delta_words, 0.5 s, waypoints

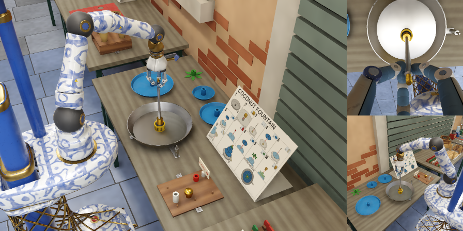R -73 1029 1392, 1 100 1, -18 1 -98, 4, tips 0 -7 146, 7 14 145, -8 -1 145. Base. Camera 2046, 0 66 75, 100 0 0

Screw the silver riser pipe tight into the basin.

R left 1 up 1 away 2 cw 46 open 11t500520487i483479485m526491481 B500500500
